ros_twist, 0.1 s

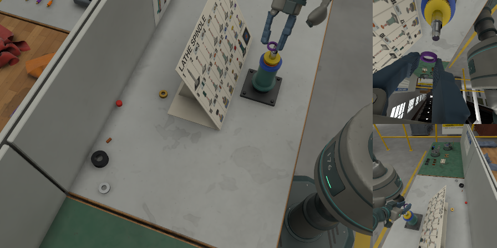R 312 -370 297, 24 63 -74, -86 49 13, 34. Base. Camera 591 341 1116, 0 -46 -89, -100 -2 1

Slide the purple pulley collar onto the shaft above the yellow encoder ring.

twist: {linear: {x: -0.052, y: -0.052, z: -0.051}, angular: {x: 0.00, y: 0.00, z: 0.00}}
gripper: {position: 0.027}
cmd_vel: {linear: {x: 0.000, y: 0.000}, angular: {z: 0.00}}
